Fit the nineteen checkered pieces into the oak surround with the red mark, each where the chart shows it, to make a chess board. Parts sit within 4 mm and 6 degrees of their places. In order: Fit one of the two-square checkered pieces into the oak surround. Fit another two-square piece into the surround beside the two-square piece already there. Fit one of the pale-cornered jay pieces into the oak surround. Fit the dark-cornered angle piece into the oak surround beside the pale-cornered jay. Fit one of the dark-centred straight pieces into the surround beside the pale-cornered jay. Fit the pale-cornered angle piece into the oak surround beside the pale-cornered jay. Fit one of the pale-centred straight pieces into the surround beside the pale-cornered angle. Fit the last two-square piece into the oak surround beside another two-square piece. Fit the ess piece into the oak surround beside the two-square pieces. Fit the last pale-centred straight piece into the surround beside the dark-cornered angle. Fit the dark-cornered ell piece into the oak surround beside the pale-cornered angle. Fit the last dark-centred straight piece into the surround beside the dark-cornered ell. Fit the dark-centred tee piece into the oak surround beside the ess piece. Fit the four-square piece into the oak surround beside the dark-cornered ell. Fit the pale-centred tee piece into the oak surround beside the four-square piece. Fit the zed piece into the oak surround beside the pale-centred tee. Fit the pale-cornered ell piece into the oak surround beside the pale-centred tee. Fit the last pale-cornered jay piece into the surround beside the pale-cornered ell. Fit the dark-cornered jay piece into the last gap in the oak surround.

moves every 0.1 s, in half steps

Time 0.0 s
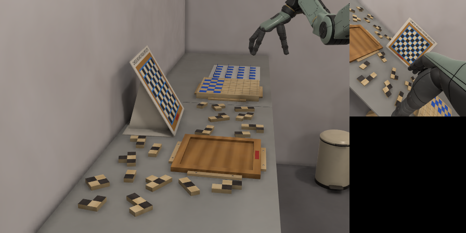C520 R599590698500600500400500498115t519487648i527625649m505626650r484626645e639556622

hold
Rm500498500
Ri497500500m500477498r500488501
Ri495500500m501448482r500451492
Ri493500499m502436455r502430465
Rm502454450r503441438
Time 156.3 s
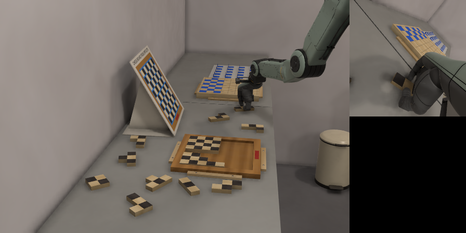C520 R580663727500600503482497598012t522534629i523577631m508552590r487548580e615584616

Rt500501499i500498499
Rt501507496i502492496m500500497r500500497
Rt501512494i502487493m500500496r500500496
Rt501515494i502486493
Rt501516494i503485493m500500496r500500496
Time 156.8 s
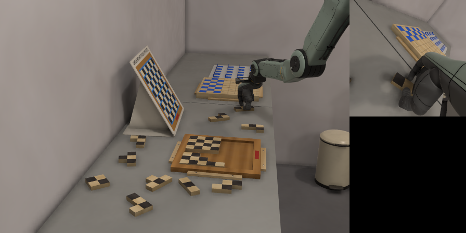C520 R580663727500600503482497598012t523534629i523577631m508552586r487548576e615584616

Rt501516493m500500496
R500498500m500500496r500500497
R500494500m500500496r500501497
R500488500
R500482500m500500496r500501497
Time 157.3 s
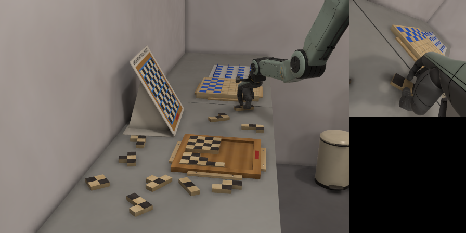C520 R580661727500600503482497598012t522534629i525576631m508553579r487549571e615584616

R500478500
R500478500m500501497r500501497
R500484500
R500492500
Rt502516493r499501499
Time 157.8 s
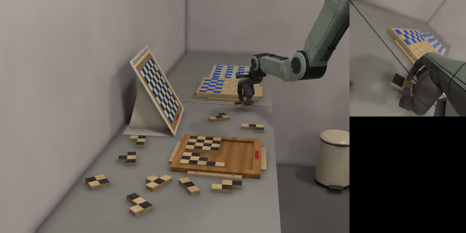C520 R580657727500600504482497598012t522534629i525576631m508554576r487550568e615585615

hold
hold
R493488486499502502500
R483478467499504502500
R471476438500506500500
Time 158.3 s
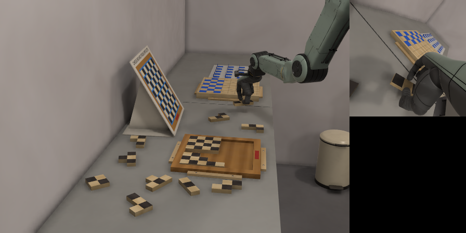C520 R578654722499600503484497599012t522534630i525576631m508554576r486551567e615587611

R459478413500508500500
R450488393500510500500
R446496386500510500500
R445502383497510501500
R444502385497512501500
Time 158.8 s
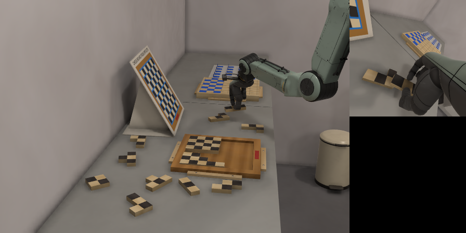C520 R564651692499600504494496600012t522534630i525576631m508554576r486551567e616595588

R442502384497512501500
R443502382497510501500
R443502382497510501500
R443502382497510501500
R442502384497510501500
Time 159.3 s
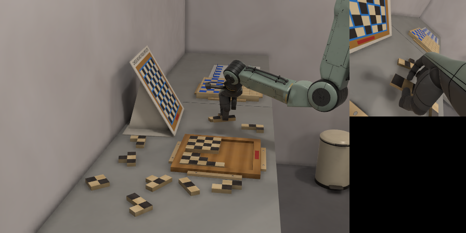C520 R549651659499600504505496600012t522534630i525576631m508554576r486551567e620598574

R442502384497512501500
R441502382497512501500
R443502382497510501500
R443502382497510501500
R442502384497510501500
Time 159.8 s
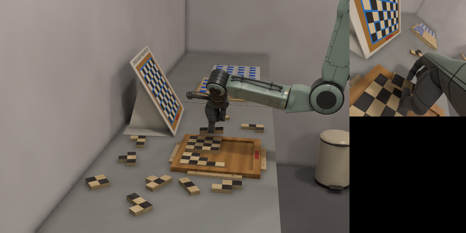C520 R533651627498600505516495599012t522534630i525576631m508554576r486551567e617598569

R442502384497510501500t503516493
R443502386497510501500
R452508405496508499500
R464512427496506499500
R479518455497504501500
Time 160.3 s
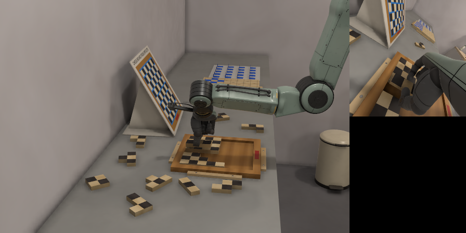C520 R521653602498600505523496597012t524534630i525576631m508554576r486551567e606596565

R490520479
R497512493
R498504499
hold
R500500500498500499500
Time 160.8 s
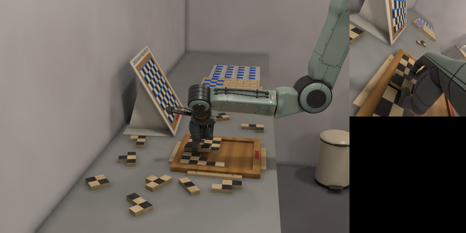C520 R520656600498600504524497597012t524534630i525576631m508554576r486551567e604596565

hold
R500500500499500502500
R502502501496494509500
R504504501493486514500
hold
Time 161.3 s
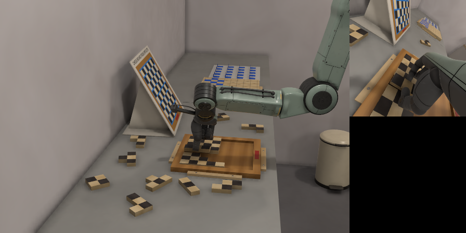C520 R521656600492600500518502598012t524534630i525576631m508554576r486551567e609597565

hold
hold
hold
hold
R502502501
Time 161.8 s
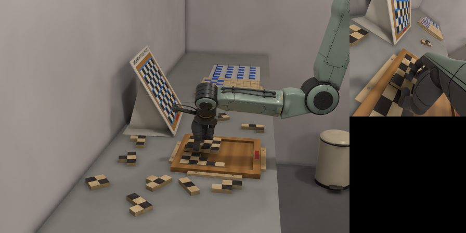C520 R520656600492600500518502598012t524534630i525576631m508554576r486551567e610597565

R502504501500498500500
R502508501
R500510500
R500512500
R498510499
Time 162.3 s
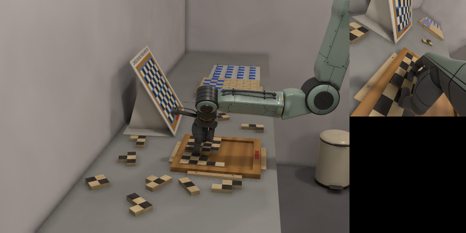C520 R521659600492600500517502599012t524534630i525576631m508554576r486551567e610597565

R497506501
R496502502501500503500
R496500502
hold
hold
hold
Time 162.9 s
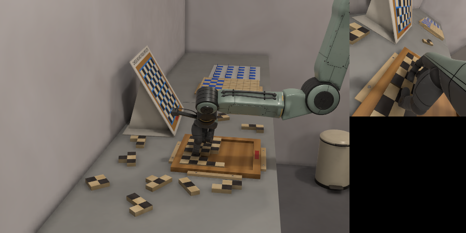C520 R520659600491600500517502599012t524534630i525576631m508554576r486551567e610597565

Rt501509496i500493497
Rt501500500i500499500
R497500501t500499500i500501500
hold
Rt500498500i500502500
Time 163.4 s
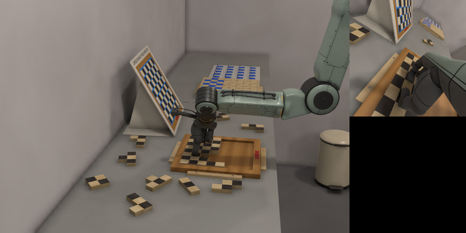C520 R520659600490600500517502599013t524533630i525577631m508554576r486551567e610597565

Rt499496500i499505500m500499505r500498504
Rt499496500i499506500m500498508r500499506
Rt499498499i499505499m500498509r501499506
Rt499500499i499502499m500500507r501499507
Rm500501505r500499506
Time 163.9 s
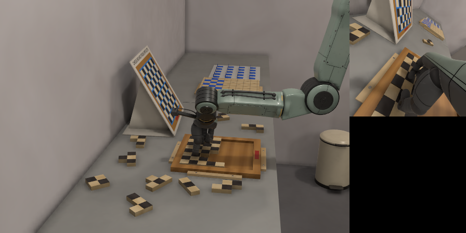C520 R520659600490600500517502599019t523530629i523583630m508552587r487549576e610597565

Rm500501503r500499505
Rm500501502
Rm500500501
R500498500m500500501
R500492500
R497480501
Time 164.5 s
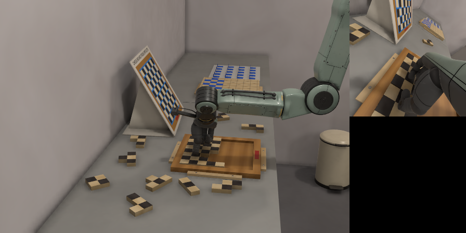C520 R520659600490600500517502599019t522530629i523583630m508552589r487548580e610597565

R490470505501490498500
R475464512501476498500
R457470522499462497500
R443484529501448498500
R434496536502438497500
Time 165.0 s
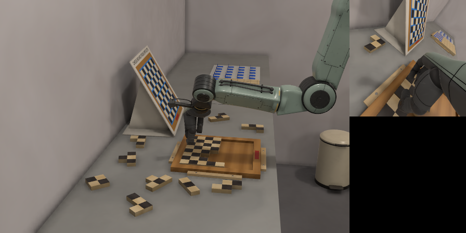C520 R511651605493600498489501599019t522530629i523583630m508552590r487548580e608597567

R431500536504434498500
R429500535504434501500
R433500533504436501500
R438500533502440501500
R440500530502444501500
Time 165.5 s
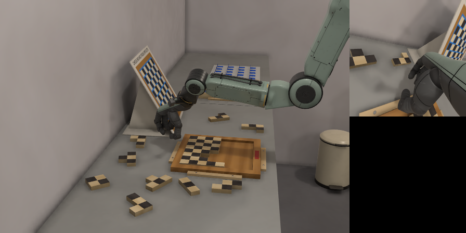C520 R492652614498600497433500574019t522530629i523583630m508552590r487548580e600594573

R443500529503446502500
R445500529503448502500
R446500527503450502500
R448500525502450504500
R451508523502454504500
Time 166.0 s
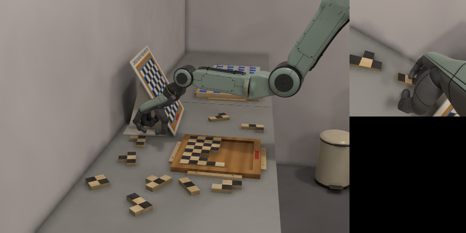C520 R477652621498600500406498533019t522530629i523583630m508552590r487548580e587588583

R454514523501458503500
R462518521501464503500
R471522515501472503500
R486520507500484500500
R494508501
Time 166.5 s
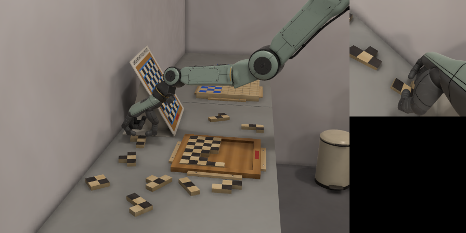C520 R468656626497600500400497504019t522530629i523583630m508552590r487548580e574577593

R500502500
hold
hold
R500510500
R501520498
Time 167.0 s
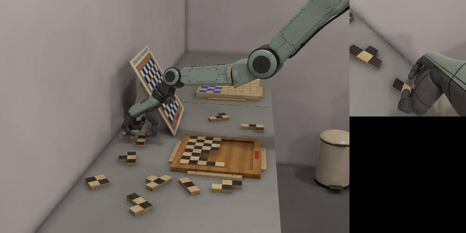C520 R468658626497600500400497504019t522530629i523583630m508552590r487548580e573577593

R501522498
R498520499t500502500i500499500
R500516500i500498500
R500510500t500505498i500495498m500500497r500500498
R500504500t500500499i500499500m499500500r500500501
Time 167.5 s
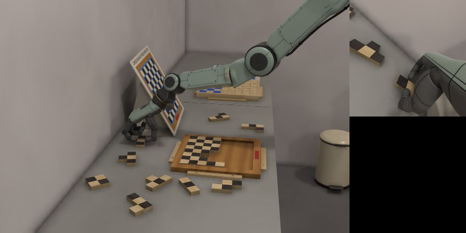C520 R467663626497600500400497504016t523532628i523581630m508552589r487548579e571575594

Rt500503499i500497499m500500499r500500499
R500500500t500499501i500500501m500500502r500500501
Rt500503501i501496501
Rt499503501i500496501
Ri500495500
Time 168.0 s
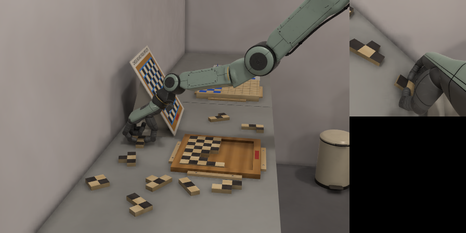C520 R467663626497600500400497504012t522534629i523577631m508552590r487548580e571575594

Rt500501499i500498499
Rt501507496i501493496m500500497r500500497
Rt502512494i503488494m500500496r500500496
Rt502515494i503486493
Rt501515494i502485493m500500496r500500497
Ri502485493m500500496r500500497
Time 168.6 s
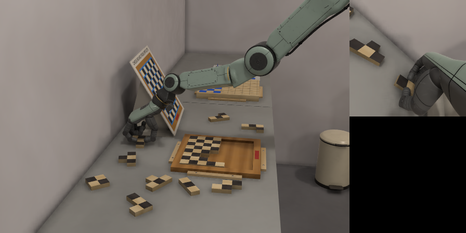C520 R467663626497600500400497504012t522534629i524577631m508552585r487548575e571575594

R500498500t501516493m500500496r500500497
R500494500m500500496r500501497
R500488500m500500496r500501497
R500482500
R503478499m500501497r500501497
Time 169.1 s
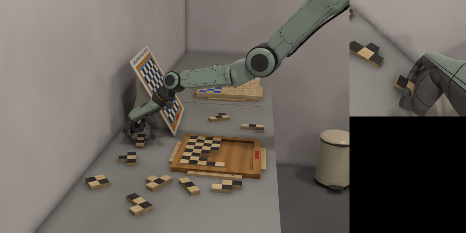C520 R467660626497600500400497504012t522534629i524577631m508552579r487550571e572576593

R503480499
R500484500499500502500
R497490501t502516493m500501499r500502498
R500498500
hold
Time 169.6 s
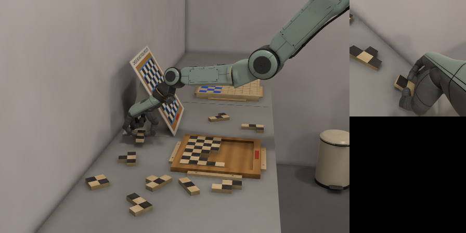C520 R467657626496600500400496504012t522534629i524577631m508554576r487552567e574577593

hold
R512488500500492500500
R527478503500484500500
R549478508501470498500
R571480513501456498500
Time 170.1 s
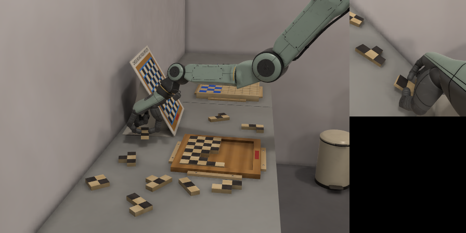C520 R473653627497600500400497491012t522534629i524577631m508554576r487552567e579580593

R587486514498446499500
R597494513498442499500
R600500515499440497500
R602502516499440497500
R600502522499440497500
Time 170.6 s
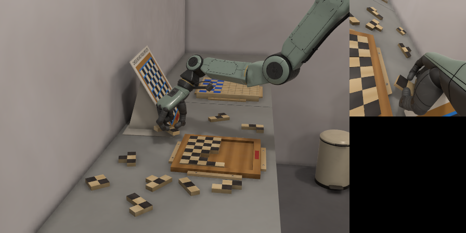C520 R499651631497600500419497441012t522534629i524577631m508554576r487552567e588584599

R600502527499440497500
R597500535498442496500
R595500538499442494500
R587500535501444496500
R577504531499450497500
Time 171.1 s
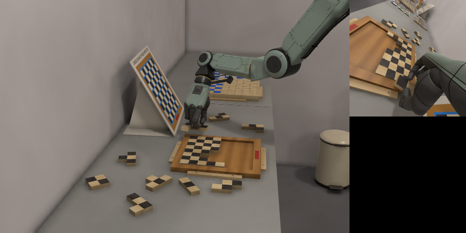C520 R523652639498600499457498410012t522534629i524577631m508554576r487552567e591581608

R556508524499466497500
R533510515501480496500
R514508507502488497500
R503502502501496498500
hold
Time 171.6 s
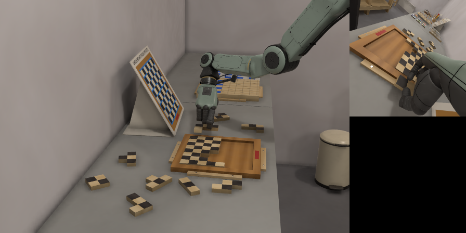C520 R534654643499600499480499402012t522534629i524577631m508554576r487552567e590578611

hold
B499500500
B492500500
B479500500
B466500500
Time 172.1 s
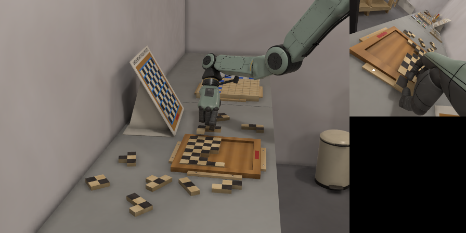C520 R538654640500600498480498402012t522534629i524577631m508554576r487552567e593578609

B457500499
B453500499
B455500499
B462500500
B475500500
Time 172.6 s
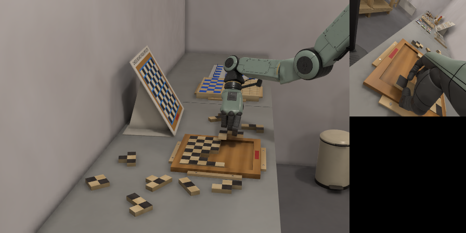C520 R557653624499600499480499402012t522534629i524577631m508554576r487552567e611578593

B489500500
hold
hold
hold
hold
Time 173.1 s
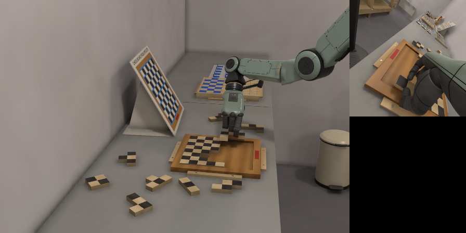C520 R557654624499600499480499402012t522534629i524577631m508554576r487552567e613578592

hold
hold
hold
hold
hold
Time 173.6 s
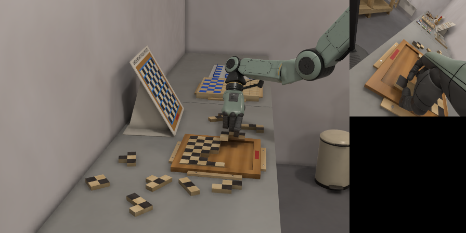C520 R557654624499600499480499402012t522534629i524577631m508554576r487552567e613578592

R503510495
R505518492502498501500
R503516495
R500510500
R500508500
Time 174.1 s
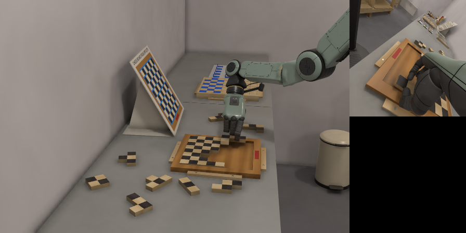C520 R558657623499600499481499402012t522534629i524577631m508554576r487552567e614579591

R500508500
R500510500
R500512500t503516492i502486494
R500510500
R500508500
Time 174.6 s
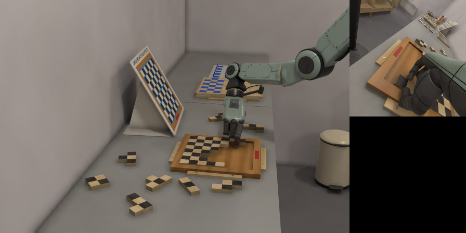C520 R558660623499600499481499402012t524534629i524577631m508554576r487552567e613578592

R499504502
R497500505
R497500505
R497500505
hold
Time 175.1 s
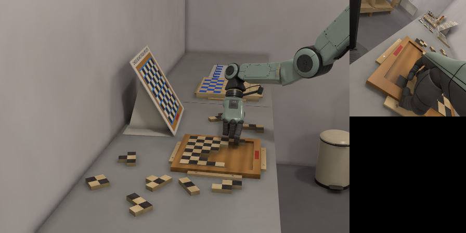C520 R557660623499600499481499402012t523534629i524577631m508554576r487552567e612577593

hold
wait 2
R497502501t502512495i501489495
Rt500504498i500496498
Rt500499500i500501500
hold
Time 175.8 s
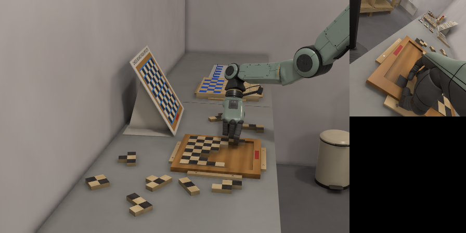C520 R557660623499600499481499402013t523534629i524577631m508554576r487552567e612577593

Rt500499500i500501500
Rt500498500i500502500
Rt500496500i500504500
Rt500496500i499505500m500499506r500498505
Rm500500507r500498506
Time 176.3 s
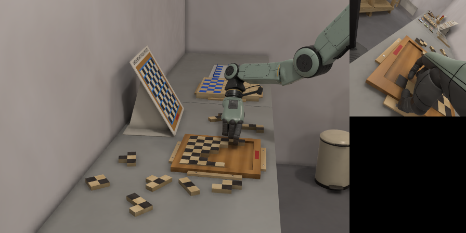C520 R557660623499600499481499402019t523530629i524582631m508553579r487551570e612577593

Rm500500507r500499506
Rm500500506r500499507
Ri499500499m500499506r500499506
Rr500498505
R500498500
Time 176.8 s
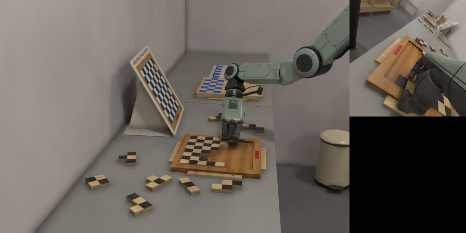C520 R557660623499600499481499402020t523529629i523583630m508553589r487548579e612577593

R500494500t499500500m500500501
R499484497500502500500
R495474492500504500500
R483464472500510500500
R470462447500516500500
